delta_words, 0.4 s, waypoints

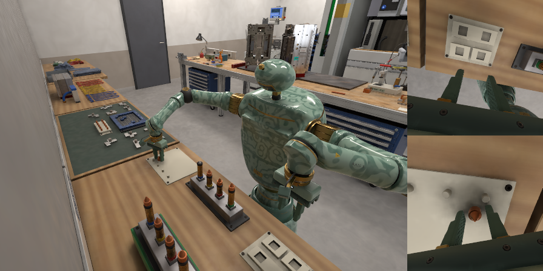R -267 684 1000, 0 100 0, -82 0 57, 36. L 233 491 437, 0 100 1, -58 -1 82, 40. Base. Camera 700, -1 48 88, 100 2 0

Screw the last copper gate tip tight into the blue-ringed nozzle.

R right 0 close 36 L right 0
